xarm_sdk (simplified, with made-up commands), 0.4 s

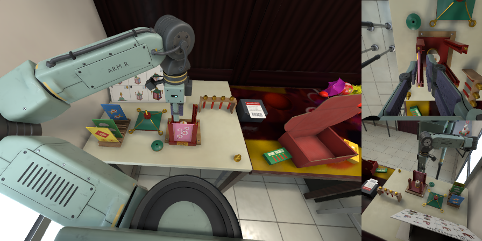R 544 41 195, 0 0 -100, 100 1 0, 17. Base. Camera 232 5 547, 63 4 -78, 7 -100 0
arm.set_servo_cartesian([543.9, 40.7, 195.3, 179.7, 0.1, 90.3])
arm.set_gripper_position(121)
base.move(0.0, 0.0, 0.0)

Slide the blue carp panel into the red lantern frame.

arm.set_servo_cartesian([571.6, 133.3, 207.2, 179.2, 0.1, 90.3])
base.move(-0.1, 0.1, 0.0)
